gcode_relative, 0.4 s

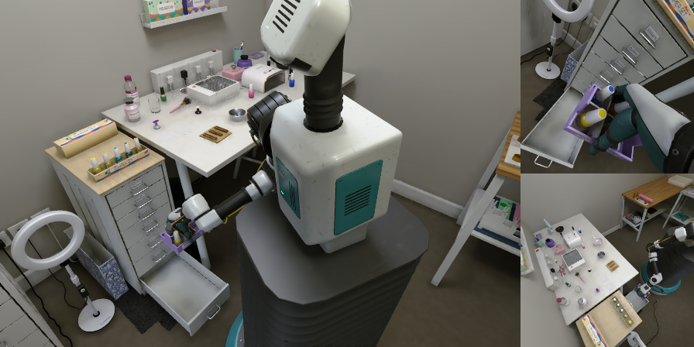R 289 -460 523, -1 0 -100, 46 -89 0, 96, tips 15 -12 123, 21 100 124, 4 100 125, -12 101 122, -27 93 108. Base. Camera 349 398 1456, -33 -71 -62, -91 41 1

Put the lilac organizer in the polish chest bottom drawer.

G91 G1 X-1.0 Y0.2 Z-35.9 A0.0 B0.0 C0.0 S81.5
